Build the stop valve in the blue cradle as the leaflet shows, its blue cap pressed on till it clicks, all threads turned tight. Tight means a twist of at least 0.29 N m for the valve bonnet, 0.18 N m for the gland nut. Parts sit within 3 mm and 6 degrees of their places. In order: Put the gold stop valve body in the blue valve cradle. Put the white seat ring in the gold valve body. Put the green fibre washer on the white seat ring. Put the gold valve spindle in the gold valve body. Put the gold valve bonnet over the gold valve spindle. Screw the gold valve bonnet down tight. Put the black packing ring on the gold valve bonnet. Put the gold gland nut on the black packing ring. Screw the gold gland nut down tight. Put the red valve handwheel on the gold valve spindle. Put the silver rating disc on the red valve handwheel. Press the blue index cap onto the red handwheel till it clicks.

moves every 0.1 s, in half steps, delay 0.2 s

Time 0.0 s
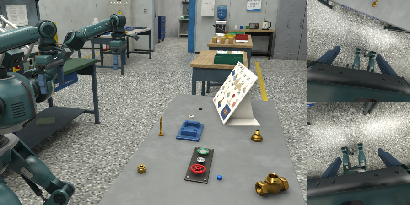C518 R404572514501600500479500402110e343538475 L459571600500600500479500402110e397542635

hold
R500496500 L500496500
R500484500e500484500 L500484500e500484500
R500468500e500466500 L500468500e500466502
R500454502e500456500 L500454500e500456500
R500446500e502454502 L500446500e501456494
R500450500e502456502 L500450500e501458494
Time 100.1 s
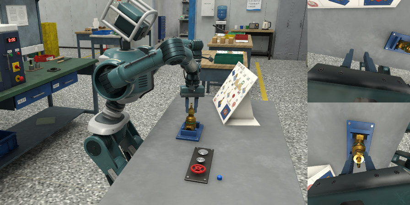C518 R545622583500600501400500505030e517538520 L558606649500600500471500404032e535560720

R498500498498602500500e488468527
R498500498498604500500
R498500498498604502500
R501500496498602502500
R500500498498602502500e487466537
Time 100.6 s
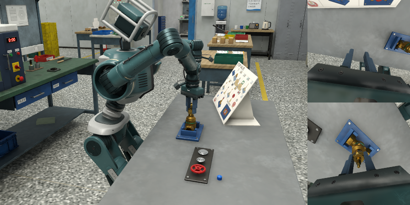C518 R545623583501600501447499585030e514530525 L558606649500600500471500404032e535560720

R498500498498602502500
R498500498498602500500
R498498498498604500500
R501498496498604500500
R501498496500602500500
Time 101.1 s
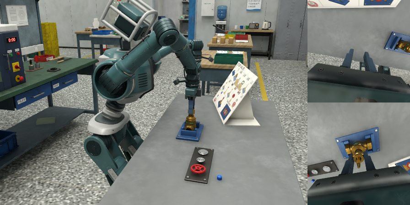C518 R545623583501600501539499592030e510522535 L558606649500600500471500404032e535560720

R501498496500602500500
R500498498498596500500
R500498498498560500500
hold
hold
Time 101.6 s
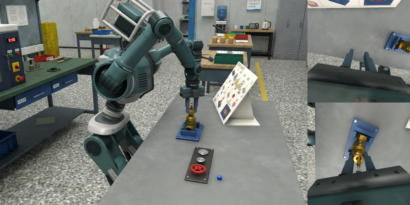C518 R545623583500600500598500522030e506516546 L558606649500600500471500404032e535560720

R500498498500500500500
R500500500
hold
hold
hold
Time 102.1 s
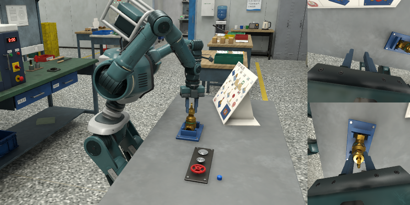C518 R545623583500600500599500512030e505515548 L558606649500600500471500404032e535560720

R500500500500500500500
hold
hold
hold
R500500500500500500516
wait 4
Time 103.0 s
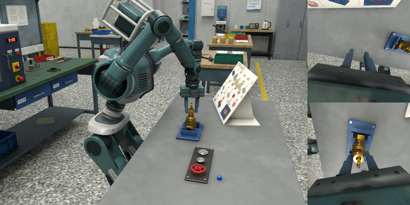C518 R545623583500600500599500512043e505515548 L558606649500600500471500404032e535560720

R500500500500470500500
R500500498500426500500
R500500498500400500500
R500500498500394502500
R500500500500394502500
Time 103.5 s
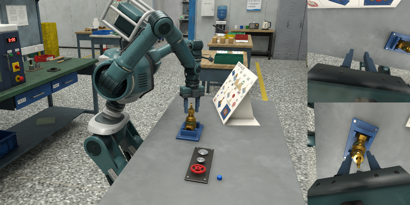C518 R545623583500600500593500537046e507516545 L558606649500600500471500404032e535560720

R500500500500394500500
R500500500502394500500
R500500500502394500500
R500500500500394500500
R498502502500392500500
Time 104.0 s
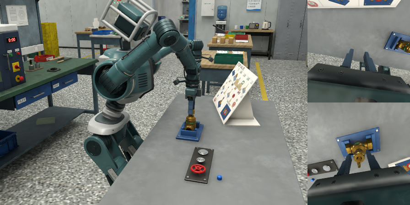C518 R545623582500600500519500598046e512524532 L558606649500600500471500404032e535560720

R498502502500392500500e511530475
R500500500500394500500
R500500500500394502500
R500500500500392502500e511528481
R500500500502392500500
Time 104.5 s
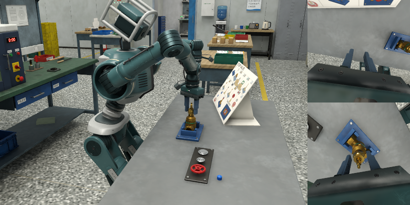C518 R545623582500600500427500569046e515533523 L558606649500600500471500404032e535560720

R500500502502392500500
R500502500500392500500e508526487
R500500500500394500500
R498500502500394502500
R500500500500392502500e507522491
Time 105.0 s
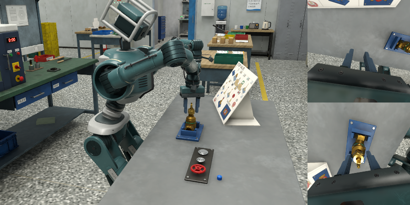C518 R545623583500600500401500485046e518541518 L558606649500600500471500404032e535560720

R500500500502392500500
R500500500502392500500
R500502500500394500500e505520495
R500500500500394500500
R500500500500392500500
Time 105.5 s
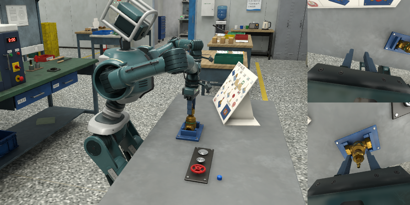C518 R545623582500600500469500405046e519548515 L558606649500600500471500404032e535560720

R500500500502392500500e503518494
R500500500500420500500
R500500500500464500500
hold
R500500500
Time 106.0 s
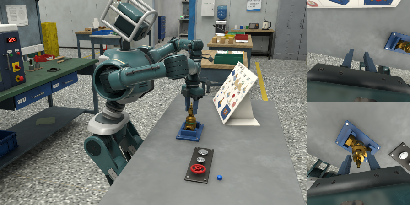C518 R545623582500600500558500418046e520552514 L558606649500600500471500404032e535560720

R500500500500500500478
hold
hold
hold
hold
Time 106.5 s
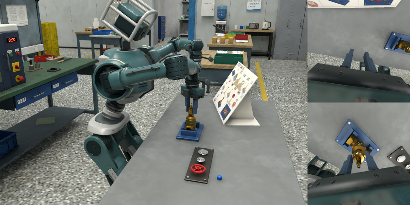C518 R545623582500600500561500421033e520552514 L558606649500600500471500404032e535560720

hold
R500500500500502500493
R500500500500502500504
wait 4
R500500500500544500500
R500500500498588500500
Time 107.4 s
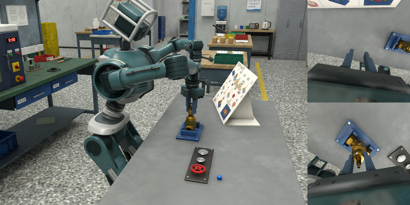C518 R545623582500600500560500420030e520552514 L558606649500600500471500404032e535560720

R500500500498606500500e497478508
R500500500500608500500
R500500500498606500500
R500500498498606500500e496478512
R500500498498608500500
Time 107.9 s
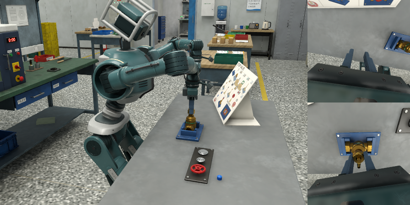C518 R545623583500600500482500402030e520549515 L558606649500600500471500404032e535560720

R500500498498608500500e492470511
R500500498498608500500
R500500498498606500500
R500500498498606502500
R501500496498608502500e492470517
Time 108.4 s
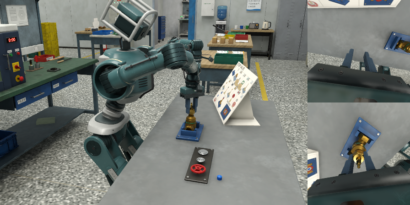C518 R545623583500600501407500462030e518543517 L558606649500600500471500404032e535560720

R499500496498608500500
R498500498498608500500
R499500496498606502500
R501500496498606502500e490468527
R499500496498608502500
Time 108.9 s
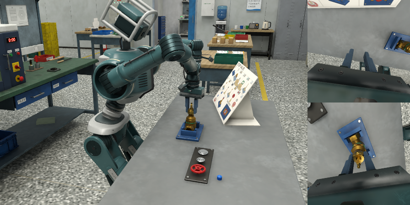C518 R545623583501600501418500558030e516536521 L558606649500600500471500404032e535560720

R498500498498608500500
R498500498498608500500
R500500498498608502500e485466536
R500500498500606502500
R500498498500606500500
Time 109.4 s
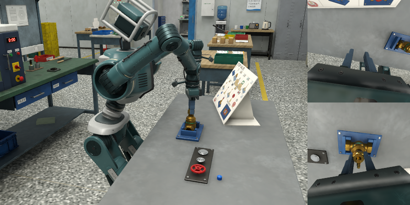C518 R545623583501600501495499600030e513527528 L558606649500600500471500404032e535560720

R500498498498608500500
R500498498498608500500
R500498498498606498500
R500498498498600498500
R502498498500562498500
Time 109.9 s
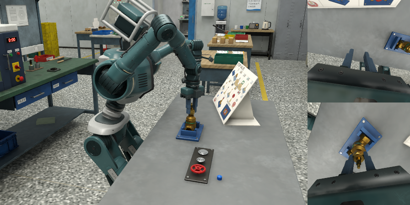C518 R545623583500600500587500550030e509519539 L558606649500600500471500404032e535560720

R502498498500522500500
hold
hold
R500498498500498498516
hold
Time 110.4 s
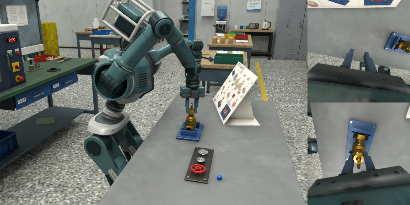C518 R545623583499600500599500513030e507516546 L558606649500600500471500404032e535560720

hold
hold
R500500502500492500500
R500500502500456500500
R500500500500416500500
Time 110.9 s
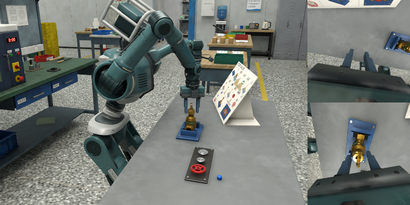C518 R545623582500600500599500514046e506516545 L558606649500600500471500404032e535560720

R500500500500396500500
R500502500500392500500
R500502500500392500500
R500500500500394500500
R498500500500394500500
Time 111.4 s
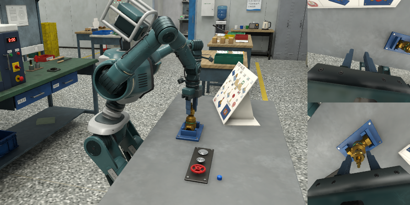C518 R545623582500600500556499583046e510521536 L558606649500600500471500404032e535560720

R498500500500394500500e514528470
R500500500500394502500
R500500502500392502500
R500502502502392500500
R500502500502394500500e509528479
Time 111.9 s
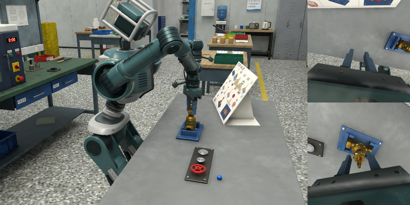C518 R545623582500600500470500595046e514530526 L558606649500600500471500404032e535560720

R500500500500394500500
R500500502500392500500
R500500500500392500500
R500500500500392500500e506524485
R498500500502394500500
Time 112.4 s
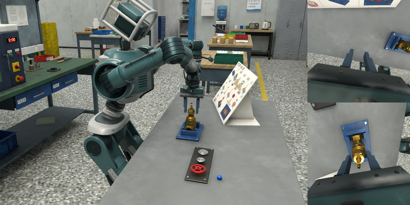C518 R545623583500600500401500516046e517538520 L558606649500600500471500404032e535560720

R498500500502394502500
R500500500500392502500e507522493
R500500500500392500500
R500500502500392500500
R500500500500394500500e505518495
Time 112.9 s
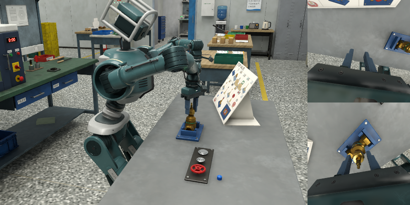C518 R545623582499600500434500425046e519545517 L558606649500600500471500404032e535560720

R500502500502394500500
R500502500502392500500
R500500500500392500500e503516494
R500500500500400500500
R500500502500438500500
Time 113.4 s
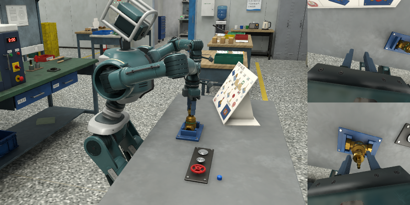C518 R545623582500600500528500404046e520551514 L558606649500600500471500404032e535560720

R500500500500478500500
hold
hold
R500500500500500500478
hold
hold
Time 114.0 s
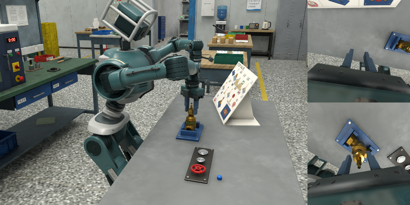C518 R545623582500600500562500421046e520553514 L558606649500600500471500404032e535560720

hold
R500500500
hold
R500500500500500500493
R500500500500500500504
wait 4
R500500500500544500500
R500500500498590500500e497482506
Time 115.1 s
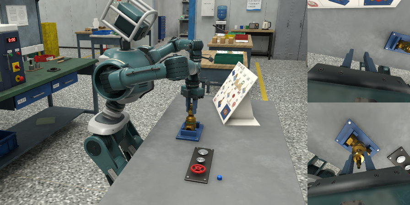C518 R545623582500600500562500421030e520553514 L558606649500600500471500404032e535560720

R500500500498606500500
R500500500498608500500
R500500500498608500500e497476510
R500500498498608500500
R500500498498608500500
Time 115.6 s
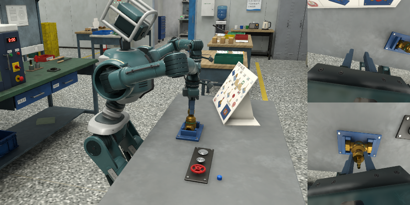C518 R545623583500600500494500400030e520550515 L558606649500600500471500404032e535560720

R500500498498608500500e496478514
R500500498498608502500
R500500498498606502500e494472515
R500500498498606502500
R498500498496608501500
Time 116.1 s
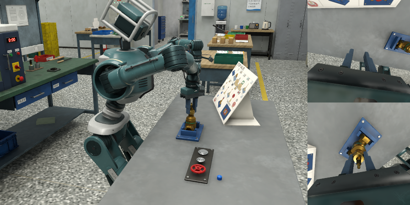C518 R545623583500600501417501444030e519544517 L558606649500600500471500404032e535560720

R498500498496608501500
R498500498498608500500e491468521
R498500498498608500500
R498500498498608502500
R500500498498608502500e490468527
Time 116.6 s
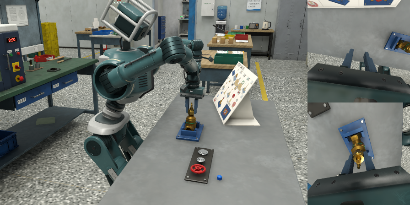C518 R545623583500600501412500548030e517537521 L558606649500600500471500404032e535560720

R498500498498608502500
R498500498498608500500
R498500498498606500500
R500500498500606500500e483466538
R500500498500608500500
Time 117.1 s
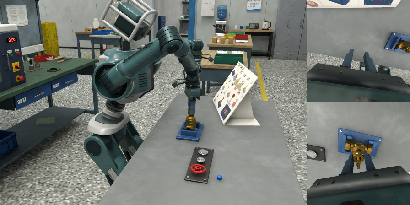C518 R545623583501600501495499600030e514528528 L558606649500600500471500404032e535560720

R500498498500608500500
R500498498498608500500
R500498498498608500500
R500498498498600500500
R502498498498562500500
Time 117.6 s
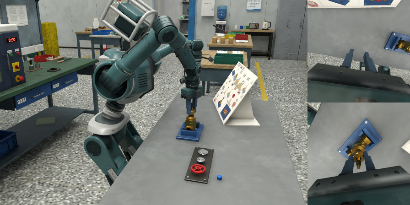C518 R545623583500600500581500558030e509520539 L558606649500600500471500404032e535560720

R502498498498522500500
hold
hold
R500498498498500498516
hold
